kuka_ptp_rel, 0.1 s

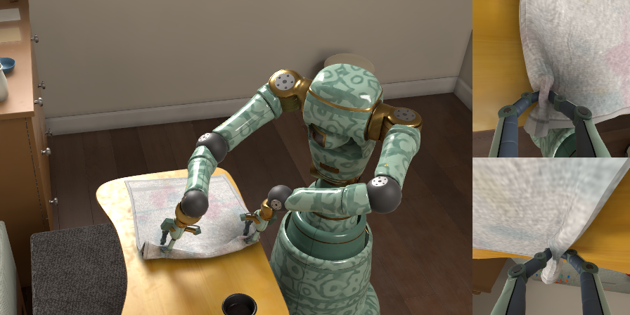R joints 70 28 -54 66 29 -97 -23, 559 -253 284, 21 -42 -88, 70 70 -16, 1, tips 0 -3 95, 0 9 96. L joints 100 16 -110 99 -100 43 -46, 409 -94 283, 14 -46 -88, -71 -66 24, 1, tips 0 0 95, 0 -12 94. Torso joints 235. Camera 1543 463 1519, -70 -37 -61, -50 86 5

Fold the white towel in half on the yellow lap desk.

R: PTP_REL {A1 0.15, A2 -0.60, A3 -0.20, A4 -1.14, A5 -0.22, A6 0.42, A7 -0.13}
R: GRIP(0.0)
L: PTP_REL {A1 -0.14, A2 -0.06, A3 -0.23, A4 -0.34, A5 -0.23, A6 0.03, A7 -0.20}
L: GRIP(0.0)
